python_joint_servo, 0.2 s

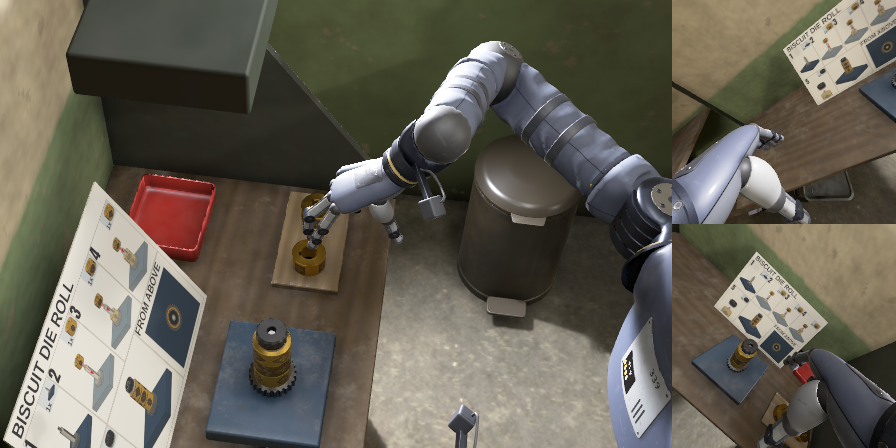R joints 101 53 -67 116 77 -98 59, 499 -209 279, 0 0 -100, 100 0 0, 96, tips 15 -12 123, 23 106 124, 6 106 125, -10 40 66, -21 39 60. L joints 98 60 -63 118 78 -97 54, 489 250 271, 0 0 -100, -100 0 0, 96, tips 15 12 123, 21 -106 124, 4 -106 125, -13 -107 122, -28 -104 102. Torso joints 527. Base. Camera 592 741 1520, -4 -62 -79, -100 3 3
right.servo_j([1.767, 0.923, -1.169, 2.024, 1.346, -1.715, 1.031])
right.gripper.move(0.096)
right.move_thumb(0.015, -0.012, 0.123)
right.move_index(0.023, 0.106, 0.124)
right.move_middle(0.006, 0.106, 0.125)
right.move_ring(-0.010, 0.040, 0.066)
right.move_little(-0.021, 0.039, 0.060)
left.servo_j([1.707, 1.054, -1.108, 2.062, 1.360, -1.695, 0.937])
left.gripper.move(0.096)
left.move_thumb(0.015, 0.012, 0.123)
left.move_index(0.021, -0.106, 0.124)
left.move_middle(0.004, -0.106, 0.125)
left.move_ring(-0.013, -0.107, 0.122)
left.move_little(-0.028, -0.104, 0.102)
torso.move(0.527)
base.move(0.000, 0.000, 0.000)

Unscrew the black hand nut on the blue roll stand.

right.servo_j([1.769, 0.922, -1.169, 2.024, 1.347, -1.717, 1.032])
right.move_little(-0.021, 0.040, 0.061)
left.servo_j([1.707, 1.059, -1.105, 2.067, 1.363, -1.696, 0.938])
base.move(0.038, 0.002, 0.103)
